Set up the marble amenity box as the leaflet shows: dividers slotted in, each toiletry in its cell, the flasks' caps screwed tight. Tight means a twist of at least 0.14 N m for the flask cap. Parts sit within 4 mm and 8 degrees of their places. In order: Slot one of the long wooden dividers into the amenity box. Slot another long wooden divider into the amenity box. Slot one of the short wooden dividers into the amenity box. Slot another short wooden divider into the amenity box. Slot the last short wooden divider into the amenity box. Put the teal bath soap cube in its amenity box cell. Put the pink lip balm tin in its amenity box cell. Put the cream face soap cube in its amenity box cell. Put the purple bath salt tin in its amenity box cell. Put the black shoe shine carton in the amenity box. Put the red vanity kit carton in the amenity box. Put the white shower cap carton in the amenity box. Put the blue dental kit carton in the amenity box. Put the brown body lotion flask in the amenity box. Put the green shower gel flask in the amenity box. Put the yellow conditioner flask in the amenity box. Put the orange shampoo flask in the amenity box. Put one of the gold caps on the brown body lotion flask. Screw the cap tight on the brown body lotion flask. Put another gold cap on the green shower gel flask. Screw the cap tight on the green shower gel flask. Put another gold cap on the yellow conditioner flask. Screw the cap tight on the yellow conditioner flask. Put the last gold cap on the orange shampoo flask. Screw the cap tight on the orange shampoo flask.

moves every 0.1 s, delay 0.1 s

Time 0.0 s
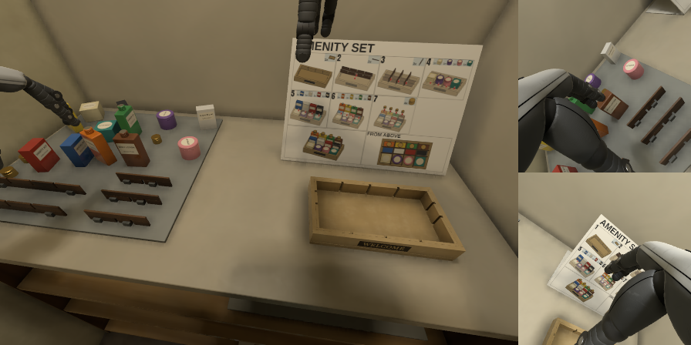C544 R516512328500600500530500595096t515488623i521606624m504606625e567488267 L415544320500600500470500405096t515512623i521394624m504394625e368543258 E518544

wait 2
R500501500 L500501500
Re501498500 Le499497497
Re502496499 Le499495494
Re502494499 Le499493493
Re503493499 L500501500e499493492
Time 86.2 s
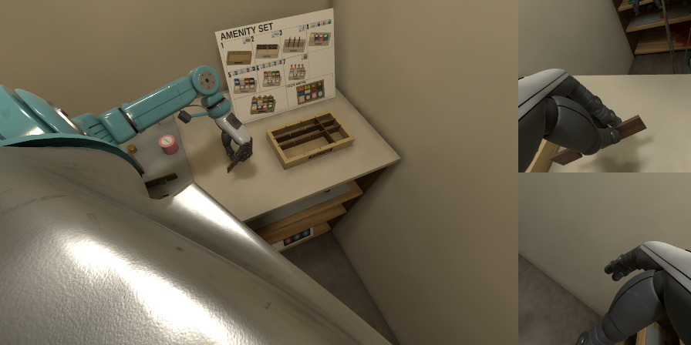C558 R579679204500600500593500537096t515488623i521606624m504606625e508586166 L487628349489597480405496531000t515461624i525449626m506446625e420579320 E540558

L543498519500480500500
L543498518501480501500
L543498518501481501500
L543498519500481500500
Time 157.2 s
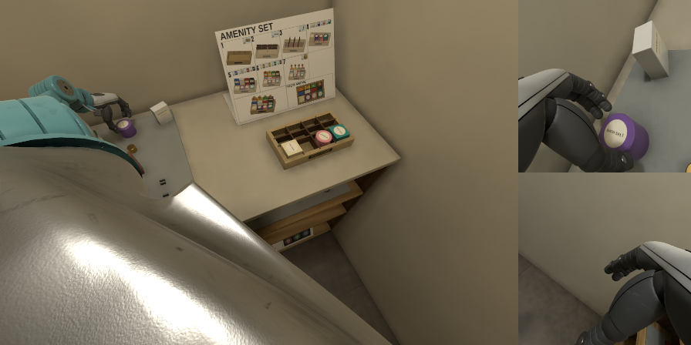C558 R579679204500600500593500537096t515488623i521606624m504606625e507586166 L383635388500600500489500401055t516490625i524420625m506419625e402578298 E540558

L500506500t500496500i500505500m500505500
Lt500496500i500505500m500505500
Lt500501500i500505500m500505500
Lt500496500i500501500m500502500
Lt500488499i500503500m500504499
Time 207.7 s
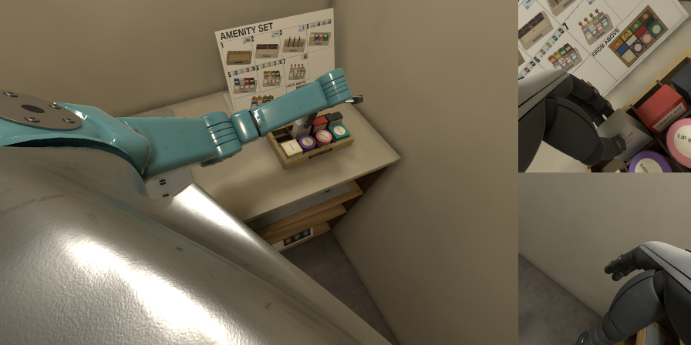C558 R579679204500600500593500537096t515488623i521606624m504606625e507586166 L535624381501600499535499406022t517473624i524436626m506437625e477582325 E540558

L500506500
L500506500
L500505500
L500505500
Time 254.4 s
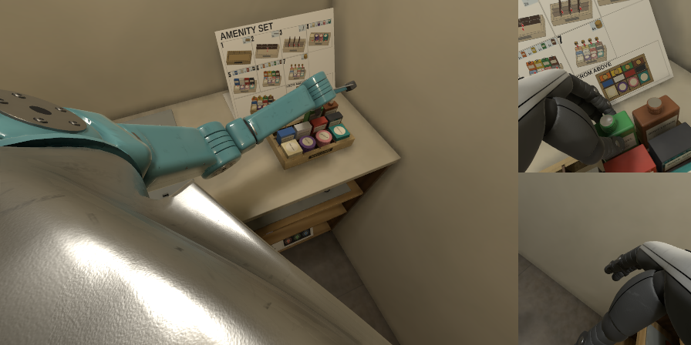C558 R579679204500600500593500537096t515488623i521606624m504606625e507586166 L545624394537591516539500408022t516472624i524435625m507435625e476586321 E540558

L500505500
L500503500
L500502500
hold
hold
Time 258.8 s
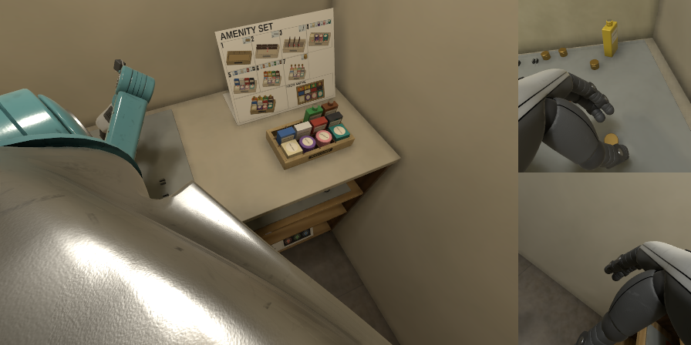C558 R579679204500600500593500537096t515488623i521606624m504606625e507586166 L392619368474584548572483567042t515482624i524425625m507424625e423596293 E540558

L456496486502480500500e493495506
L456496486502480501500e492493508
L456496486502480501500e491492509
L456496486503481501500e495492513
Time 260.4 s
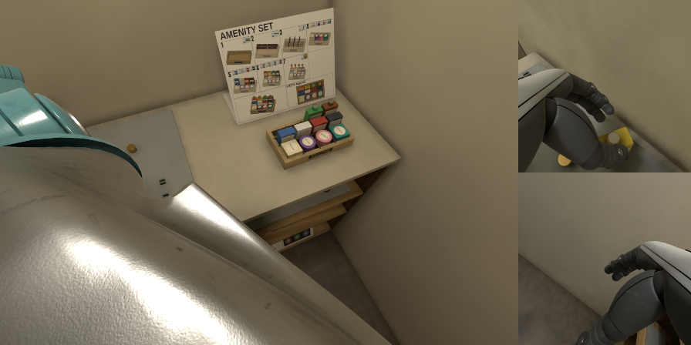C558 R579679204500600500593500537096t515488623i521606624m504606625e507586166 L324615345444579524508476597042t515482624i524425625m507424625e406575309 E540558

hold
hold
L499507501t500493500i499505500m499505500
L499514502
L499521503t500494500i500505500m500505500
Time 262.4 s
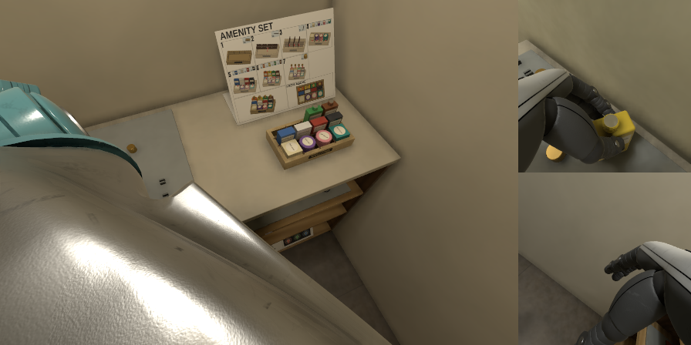C558 R579679204500600500593500537096t515488623i521606624m504606625e507586166 L324627346444579524508477597023t516471624i523435626m507433625e406573312 E540558

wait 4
L500494501
L503487502
L515481507
L529481513500501500500
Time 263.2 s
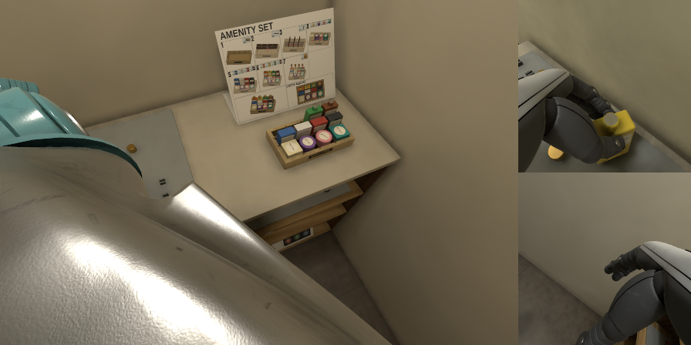C558 R579679204500600500593500537096t515488623i521606624m504606625e507586166 L325624347444579524508476597022t517471624i523434626m507433625e407576311 E540558

L542485519500504500500e520522494
L548489522500508501500
L551492523500513500500
L550493522500517500500
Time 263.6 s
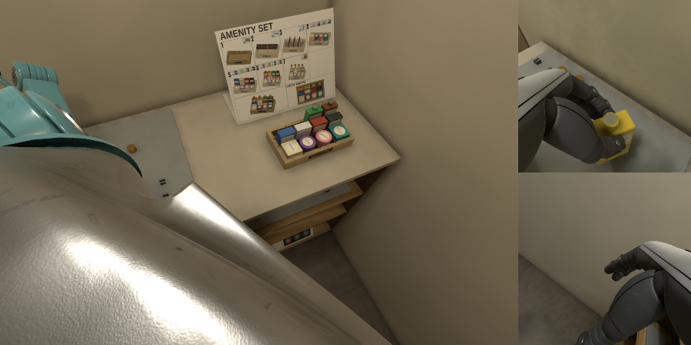C558 R579679204500600500593500537096t515488623i521606624m504606625e507586166 L343618355446579529516476596022t517471624i523434626m507433625e417586308 E540558

L547494521500519500500
L544494519499520500500e514515486
L542494519499520500500e510512487
L541494518500520500500
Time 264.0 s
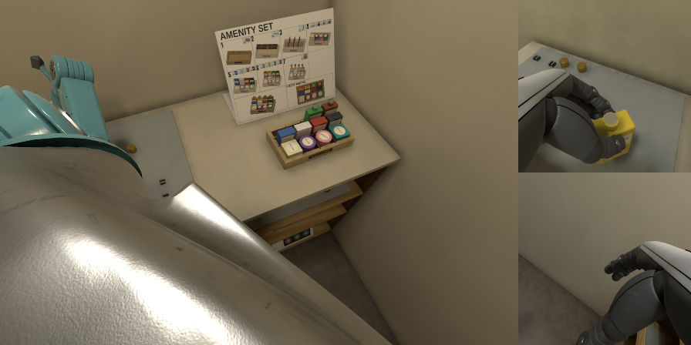C558 R579679204500600500593500537096t515488623i521606624m504606625e507586166 L362616364455579542541477588022t517471624i523434626m507433625e423592303 E540558

L541495519500520499500
L541494519500520499500
L541494519500520500500
L541494518500520500500e505504494
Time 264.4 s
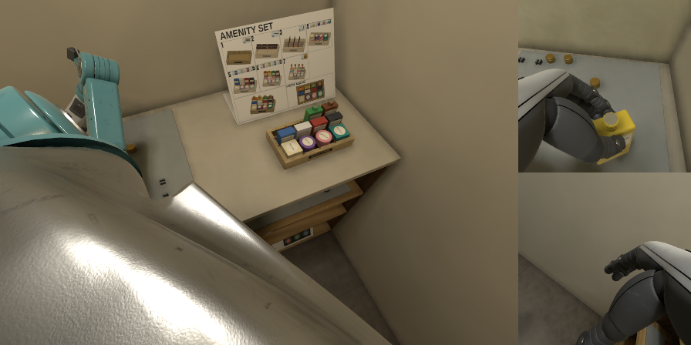C558 R579679204500600500593500537096t515488623i521606624m504606625e507586166 L380613372469579552564477573022t517471624i523434626m507433625e428596300 E540558

L541494518500520500500e503503495
L541495518500521500500e503502497
L542495517500521500500e504503498
L542495516500520500500e504502499
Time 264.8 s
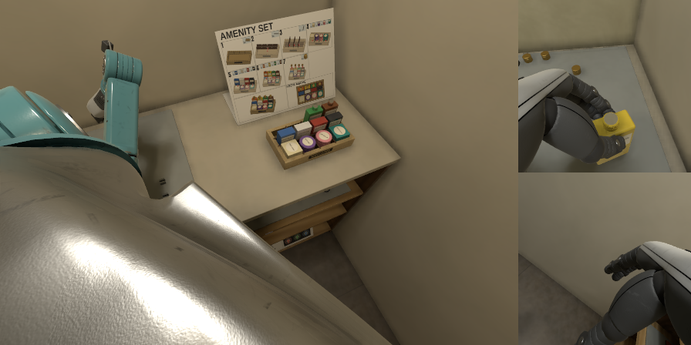C558 R579679204500600500593500537096t515488623i521606624m504606625e507586166 L398611380485579559583477551022t517471624i523434626m507433625e429597299 E540558

L543496514500520499500e505502499
L543497513500520499500e505502499
L543498511500520500500e504502499
L544498510500520500500e504501500
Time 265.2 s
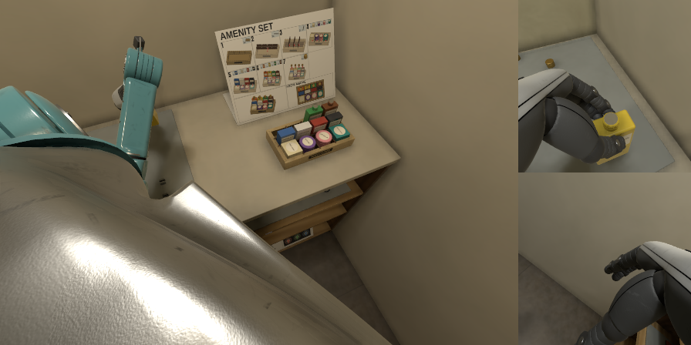C558 R579679204500600500593500537096t515488623i521606624m504606625e507586166 L416610386503580561594477526022t517471624i523434626m507433625e431598298 E540558

L545498509500520500500e504501500
L545499508500520499500e504501501
L545500506500520499500e503501501
L545500505500520500500
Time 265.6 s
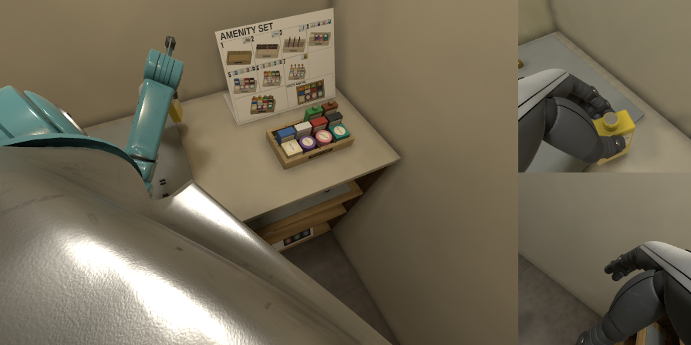C558 R579679204500600500593500537096t515488623i521606624m504606625e507586166 L436609390520580557597477498022t517471624i523434626m507433625e433598299 E540558

L545500504500520500500
L545501502500520500500
L546502500500520499500
L546502500500520499500
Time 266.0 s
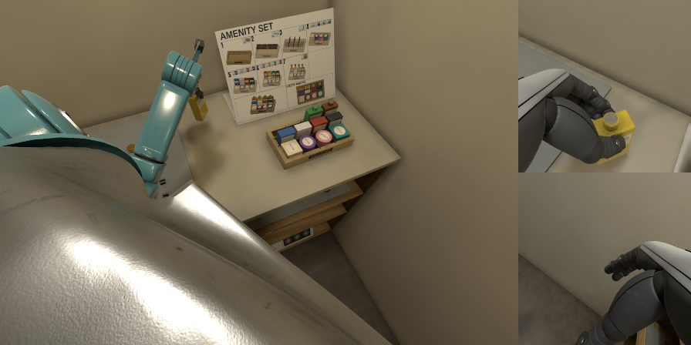C558 R579679204500600500593500537096t515488623i521606624m504606625e507586166 L455610391535580549593478470022t517471624i523434626m507433625e436598300 E540558

L546502500500521500500e502499505
L545503500500521500500e502498507
L545503500500520500500e505498508
L546502500500520499500e508498509
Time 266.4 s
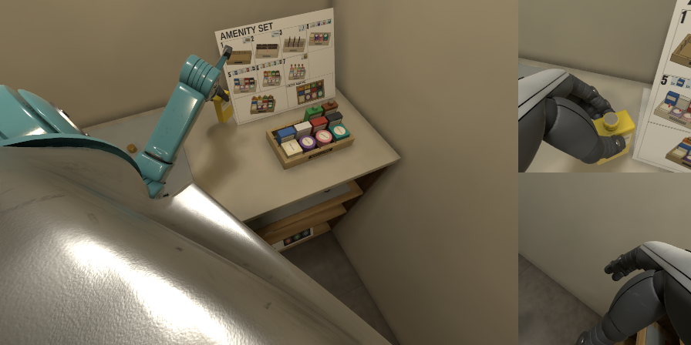C558 R579679204500600500593500537096t515488623i521606624m504606625e507586166 L475611391547580537580478445022t517471624i523434626m507433625e438598303 E540558

L546502500500520499500e508497510
L546502500500520500500e510497512
L548503500500520500500e514496513
L551503500500519500500e518496514
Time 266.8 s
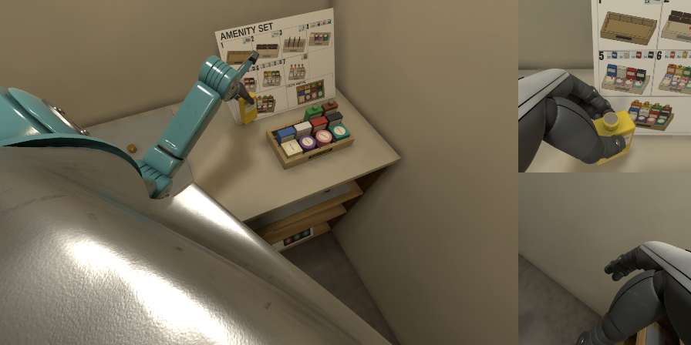C558 R579679204500600500593500537096t515488623i521606624m504606625e507586166 L495612390556580521561478424022t517471624i523434626m507433625e442596308 E540558

L554503499500516499500e524496514
L556503499500513499500e529496513
L554504499500509500500e532496510
L547505499500505500500
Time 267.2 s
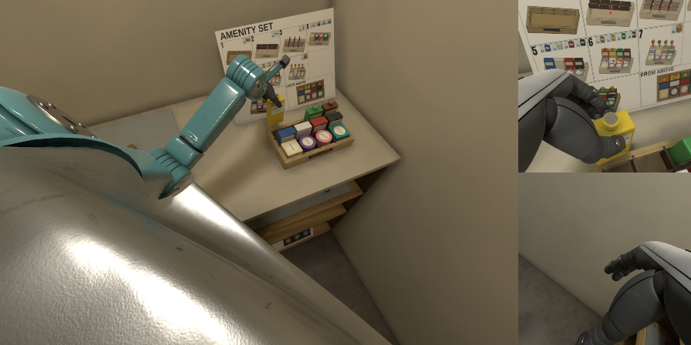C558 R579679204500600500593500537096t515488623i521606624m504606625e507586166 L518614390559580509543478413022t517471624i523434626m507433625e454595314 E540558

L532507499
L517509499
L506506499
hold
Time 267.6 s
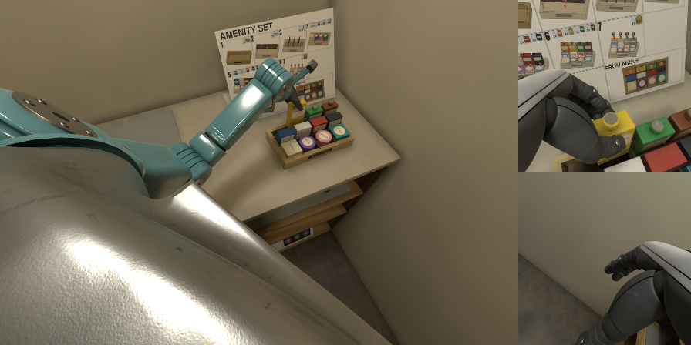C558 R579679204500600500593500537096t515488623i521606624m504606625e507586166 L530617389560580507540477411022t517471624i523434626m507433625e461594314 E540558

L500500500
hold
hold
L500501499501501500500
L501502498503501500500
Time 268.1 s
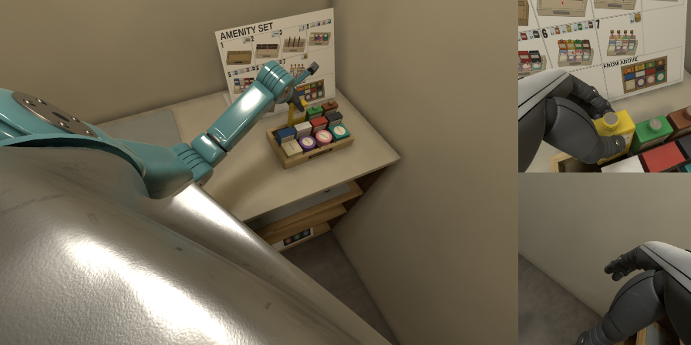C558 R579679204500600500593500537096t515488623i521606624m504606625e507586166 L530617389560580507540478411022t517471624i523434626m507433625e461594314 E540558

L502502497504502501500
L502502496504502502500
L502503496504502501500
L501504498503501500500
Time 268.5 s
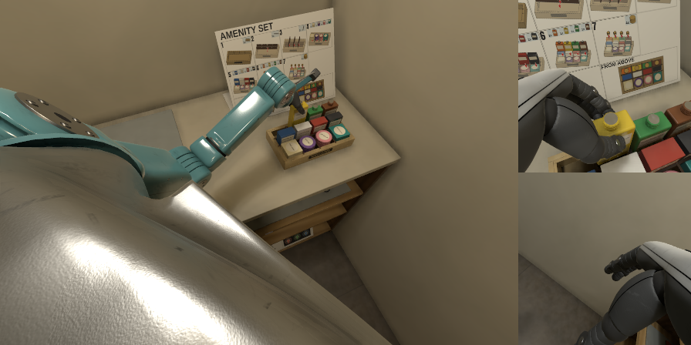C558 R579679204500600500593500537096t515488623i521606624m504606625e507586166 L531618388559580510538484409022t517471624i523434626m507433625e460595312 E540558

L501505499
L501505499
L500505499
L500505500
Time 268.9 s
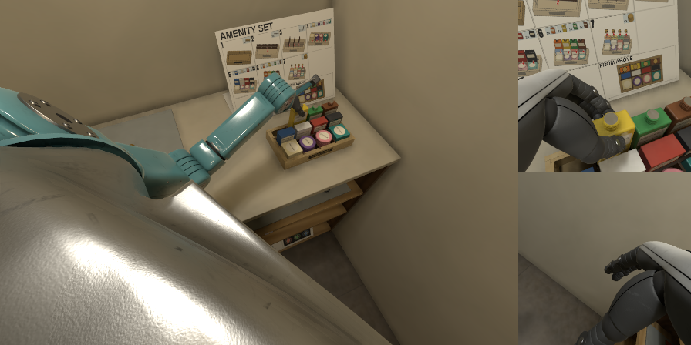C558 R579679204500600500593500537096t515488623i521606624m504606625e507586166 L531621388559580511538485409022t517471624i523434626m507433625e459596311 E540558

L500505500
L500506500
L500506500
L499505500
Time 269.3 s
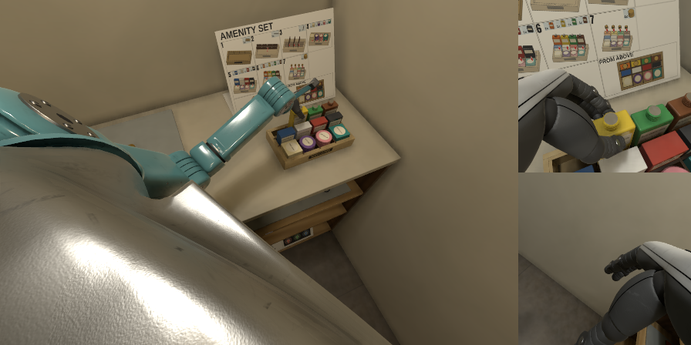C558 R579679204500600500593500537096t515488623i521606624m504606625e507586166 L531623388559580511538485409022t517471624i523434626m507433625e459596310 E540558

L500505500
L500505500
L500505499
L499506499
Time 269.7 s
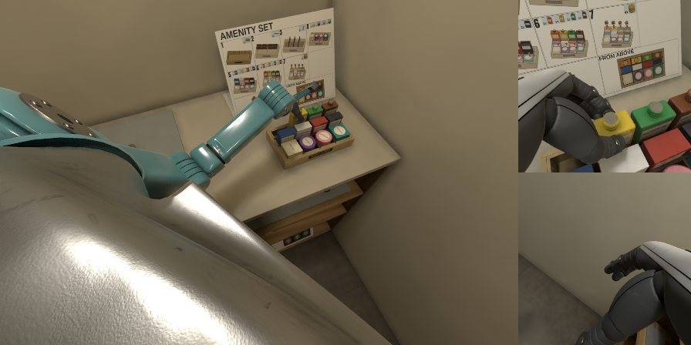C558 R579679204500600500593500537096t515488623i521606624m504606625e507586166 L531625388559580511538485409022t517471624i523434626m507433625e459597310 E540558

L500505500
L500504501
L500502500
L500502500
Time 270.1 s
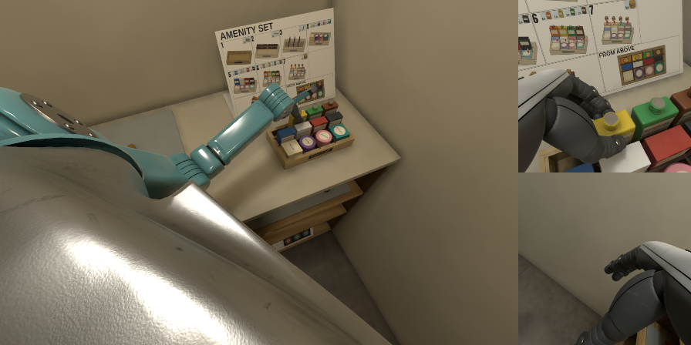C558 R579679204500600500593500537096t515488623i521606624m504606625e507586166 L531627388559580511538485409022t518471624i523434626m507433625e459597310 E540558

L500502500500500501500
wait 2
L500501500t500490497i499505499m500506498
Lt499500500i500501500m500501500
L500500500t500501500i500499500m500499500
L500498500t500501500i500498500m500498500
L501493500t500501500i500498500m500498500
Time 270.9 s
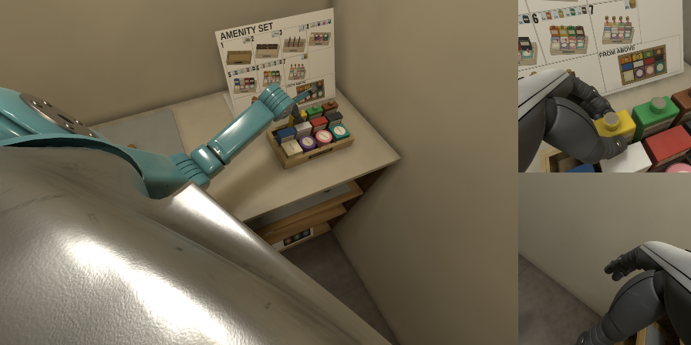C558 R579679204500600500593500537096t515488623i521606624m504606625e507586166 L531627388558581511538485409026t518473624i523433626m507432626e459597310 E540558

L499486500t500502500i500497500m500497500
L491481497t499508500i500492500m500493500
L481481493500501500500t498508500e481500501
L467486488500502501500i500496499e467502496
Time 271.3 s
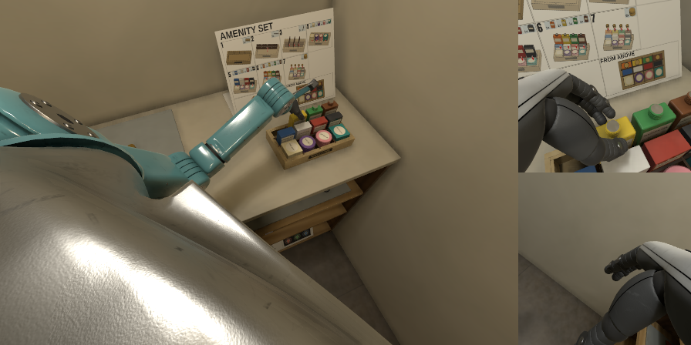C558 R579679204500600500593500537096t515488623i521606624m504606625e507586166 L528621387558581511538485409037t517478624i523427626m507426626e456597310 E540558

L455491485500503501500e456502490
L449495483500505503500t499501500e449499487
L448497482500507504500e447495487
L447499482500509505500e445490486
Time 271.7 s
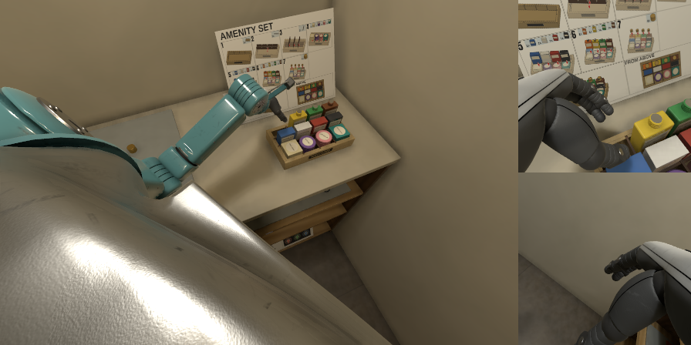C558 R579679204500600500593500537096t515488623i521606624m504606625e507586166 L510617380556582508533487407043t516482624i523425625m507424626e436596305 E540558

L447499482500509505500e445485485
L448497483500510505500
L448497482500510506500
L448497482500510506500
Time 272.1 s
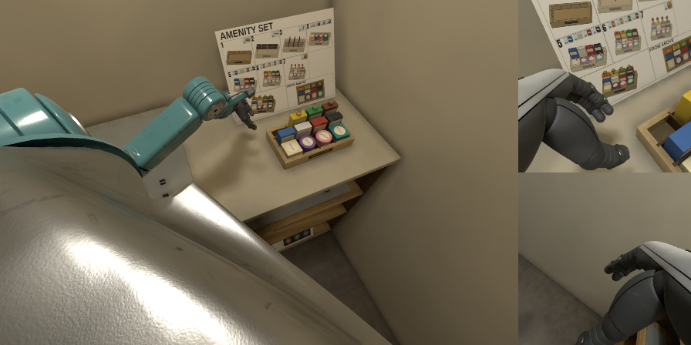C558 R579679204500600500593500537096t515488623i521606624m504606625e507586166 L488616372551586501521489403043t516482624i523424625m507424626e414589298 E540558

L448498482501510505500
L448498482501510505500
L448498482501509506500
L448498482501509506500
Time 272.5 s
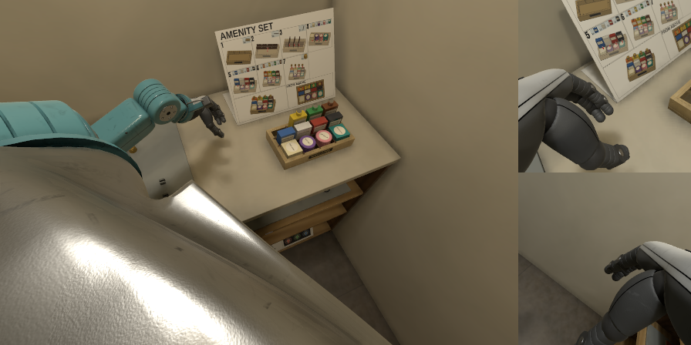C558 R579679204500600500593500537096t515488623i521606624m504606625e507586166 L466616364544590496508492401043t516482624i523424625m507424626e397577285 E540558

L448498482501510505500
L448498482502510505500e482475464
L448498482502509505500e494490461
L448498482502509506500e504503461
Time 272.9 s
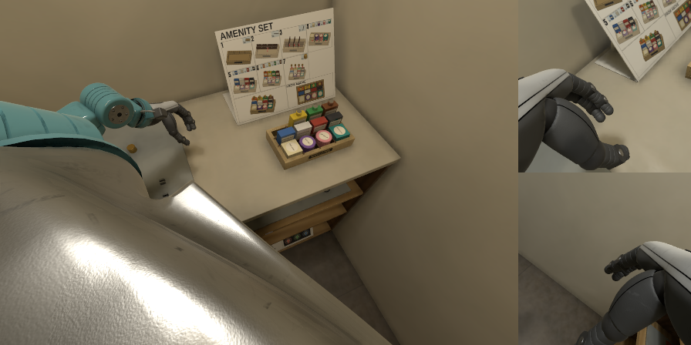C558 R579679204500600500593500537096t515488623i521606624m504606625e507586166 L444615357536593493495494400043t516482624i523424625m507424626e390568270 E540558

L448498482502510506500e510509465
L448498482502510505500e513512471
L448499481502510505500e516516477
L448499481503510505500e512511483
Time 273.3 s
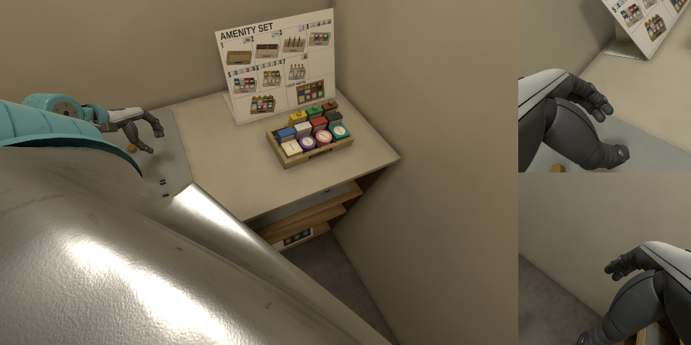C558 R579679204500600500593500537096t515488623i521606624m504606625e507586166 L422614349528596492482497402043t516482624i523424625m507424626e395572257 E540558

L448499481503510505500e507505489
L448499481502509505500e503502494
L448498481502507504500e499497496
L451499483501505503500
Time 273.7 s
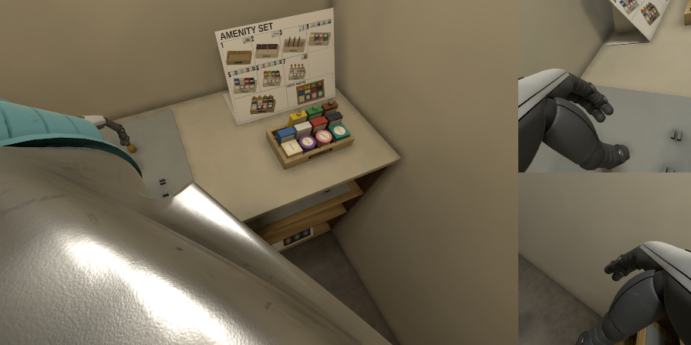C558 R579679204500600500593500537096t515488623i521606624m504606625e507586166 L400613341521597493469500405043t516482624i523424625m507424626e397573253 E540558

L456500484501503502500
L468503489500502501500
L480506494
L491504498
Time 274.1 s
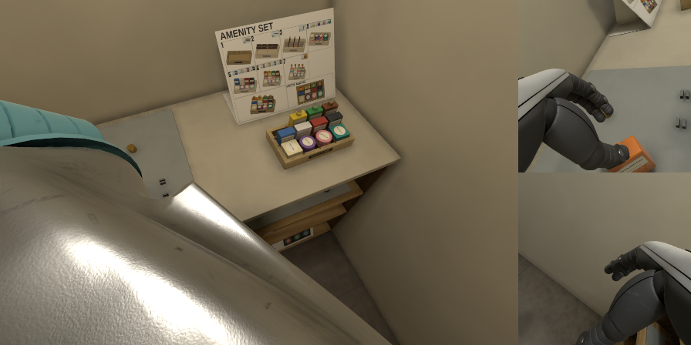C558 R579679204500600500593500537096t515488623i521606624m504606625e507586166 L384614335520598493465500406043t516482624i523424625m507424626e395571254 E540558

hold
hold
hold
L501507499500499500500t500495500i500504500m499506499
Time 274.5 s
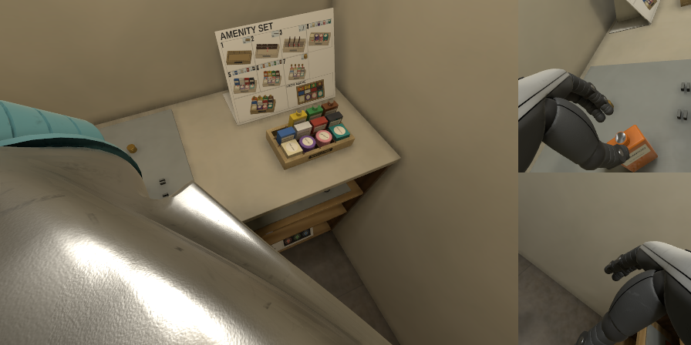C558 R579679204500600500593500537096t515488623i521606624m504606625e507586166 L382614334519598493465500406043t516482624i523424625m507424626e395571254 E540558

L501514498
L500520498500498500500t499495500i500504500m500506500
L500523499t499496500i500504500m500505500
L500520499t500496500i500504500m500505500
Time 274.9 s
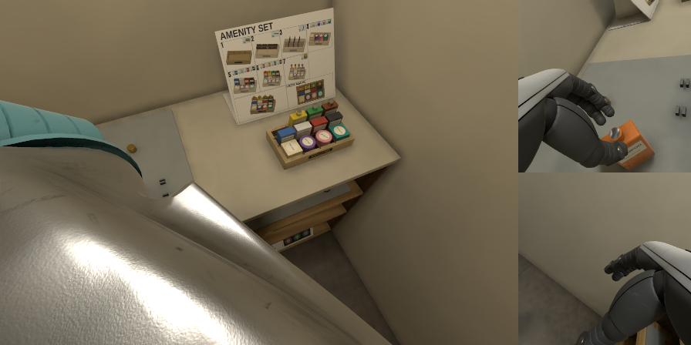C558 R579679204500600500593500537096t515488623i521606624m504606625e507586166 L382620334519598493467500406032t515477624i523429625m506430625e397574254 E540558

L501514500t500496500i500504500m500505500
L500507500t500496500i500504500m500505500
Lt500501500i500504500m500499500
Lt500501500i500504501m500499500
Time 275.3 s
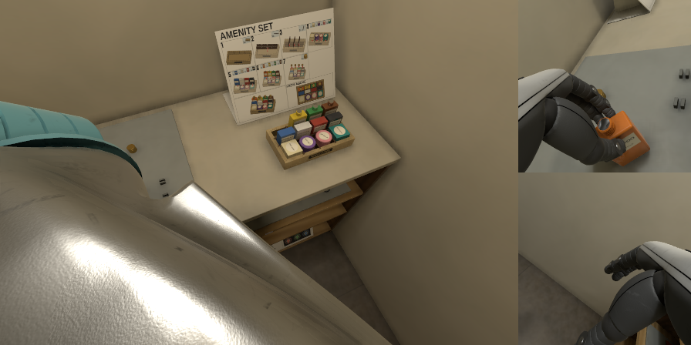C558 R579679204500600500593500537096t515488623i521606624m504606625e507586166 L383625334519598493467500406025t515474625i523434625m507435626e398575254 E540558

L500501500t500497499i500499500m500502499
Lt501488498i500502499m500506499
Lt501481495i499506497m499509497
Lt502478494i499510497m499511496
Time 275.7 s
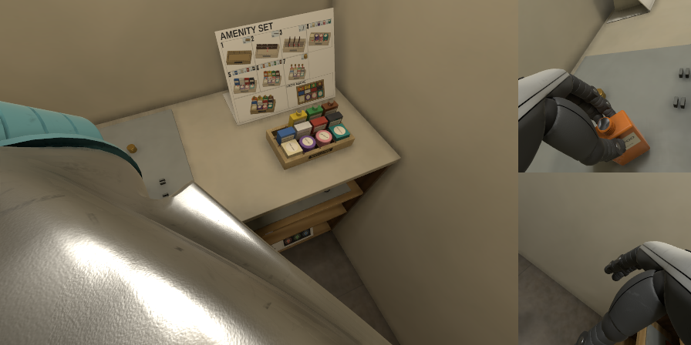C558 R579679204500600500593500537096t515488623i521606624m504606625e507586166 L383626334519598493467500406023t515472624i524434625m507435626e398575254 E540558

Lt502480494m499512495
Li499510497
hold
hold
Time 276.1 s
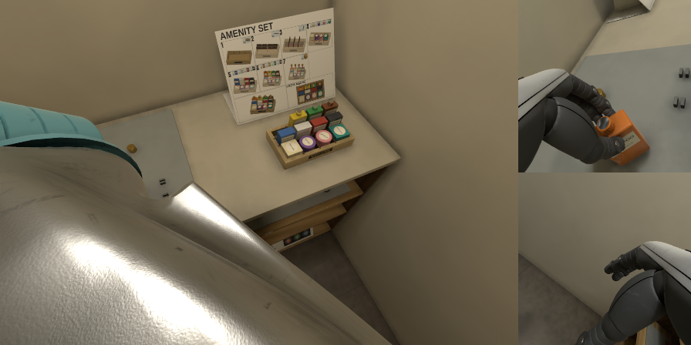C558 R579679204500600500593500537096t515488623i521606624m504606625e507586166 L383626334519598493467500406022t515472624i524435625m506435625e398575254 E540558

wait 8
L501494500
L503487501
L513481507
L525479515500499500500
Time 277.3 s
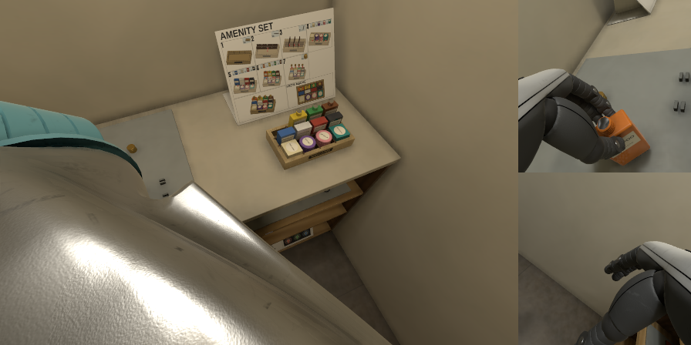C558 R579679204500600500593500537096t515488623i521606624m504606625e507586166 L385621335519598493467500406022t516472624i524435625m506435625e397574253 E540558

L537482521500497500500
L543486525500495500500
L547489526501493500500
L547490527501492500500
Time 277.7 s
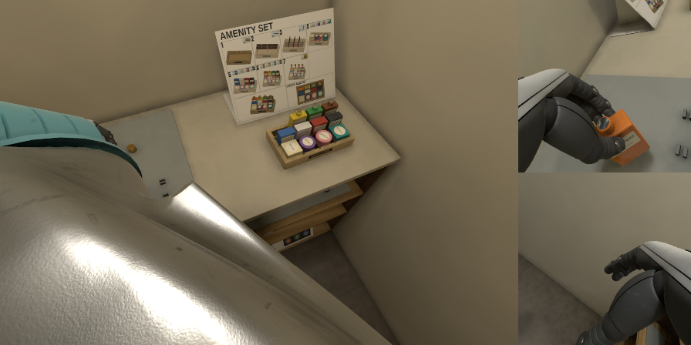C558 R579679204500600500593500537096t515488623i521606624m504606625e507586166 L402615345519598494474499404022t516472624i524435625m506435625e398576255 E540558

L547490527500491499500
L547490526500491499500
L548490525500490499500
L549491524501490500500e511516529
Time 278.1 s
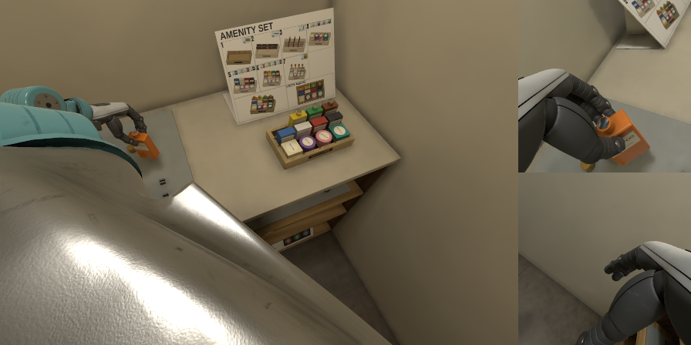C558 R579679204500600500593500537096t515488623i521606624m504606625e507586166 L421611356520598497486499401022t516472624i524435625m506435625e399580264 E540558

L549492523500490500500
L550494522500491499500
L551495521500491499500
L551496519500490500500
